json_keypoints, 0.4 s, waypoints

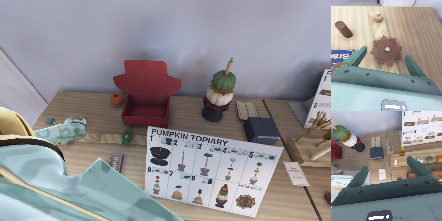R 598 -346 1209, 53 36 -76, 57 -82 0, 110. L 172 657 832, -8 71 -70, 99 12 1, 107. Base. Head 33 50. Camera 99 42 1475, 54 35 -76, 54 -84 0
{"right": {"points": [534.0, -389.9, 1300.9, 561.2, -292.9, 1208.9, 634.8, -399.8, 1209.4]}, "left": {"points": [181.4, 571.8, 915.8, 234.8, 665.1, 832.9, 108.8, 649.9, 831.8]}, "base": [0.0, 0.0, 0.000], "head": [0.575, 0.871]}

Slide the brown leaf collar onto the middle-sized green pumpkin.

{"right": {"points": [534.4, -389.6, 1300.8, 561.6, -292.7, 1208.8, 635.1, -399.4, 1209.3]}, "left": {"points": [179.9, 596.6, 895.3, 233.3, 690.3, 812.7, 107.2, 675.2, 811.8]}}
